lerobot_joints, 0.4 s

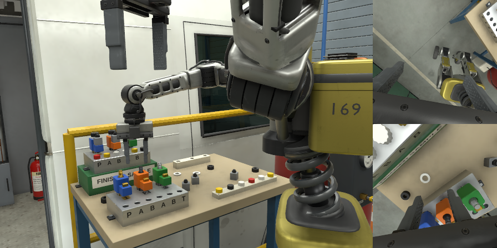R joints 92 31 -102 87 -87 79 116, 491 -137 124, 0 1 -100, -87 -49 0, 45. L joints 16 129 27 126 -33 97 -136, 225 257 411, 0 0 -100, 0 -100 0, 110. Torso joints 445. Base. Camera 0 643 391, 37 -91 -17, -93 -37 -2
{"right_j1.pos": 92.4, "right_j2.pos": 31.2, "right_j3.pos": -102.1, "right_j4.pos": 87.1, "right_j5.pos": -86.9, "right_j6.pos": 79.1, "right_j7.pos": 116.0, "right_grip.pos": 41, "left_j1.pos": 15.8, "left_j2.pos": 128.8, "left_j3.pos": 27.5, "left_j4.pos": 126.3, "left_j5.pos": -32.9, "left_j6.pos": 96.6, "left_j7.pos": -135.5, "left_grip.pos": 100, "t1.pos": 444.8, "forward.pos": 0.0, "left.pos": 0.0, "turn_left.pos": 0.0}

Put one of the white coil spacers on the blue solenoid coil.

{"right_j1.pos": 85.0, "right_j2.pos": 25.5, "right_j3.pos": -104.0, "right_j4.pos": 74.8, "right_j5.pos": -90.0, "right_j6.pos": 73.2, "right_j7.pos": 119.6, "right_grip.pos": 41, "left_j1.pos": 15.8, "left_j2.pos": 128.9, "left_j3.pos": 27.6, "left_j4.pos": 126.0, "left_j5.pos": -32.7, "left_j6.pos": 96.8, "left_j7.pos": -135.6, "left_grip.pos": 100, "t1.pos": 444.3, "forward.pos": -0.1, "left.pos": 0.0, "turn_left.pos": 0.0}
